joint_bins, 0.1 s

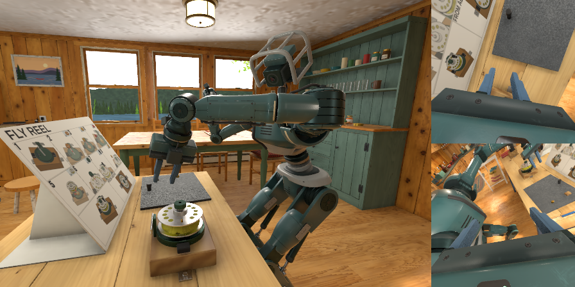R joints 44 44 6 128 -54 93 2, 291 -157 287, -4 90 -43, 97 -7 -23, 110. L joints 107 58 -106 84 -70 68 -62, 559 312 111, 26 -31 -91, -96 -13 -23, 34. Torso joints 274. Base. Camera 547 861 305, -23 -96 -18, -97 23 1

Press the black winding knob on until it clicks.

128 128 128 128 128 128 128 255 126 127 126 139 118 109 166 79 128 128 128 128
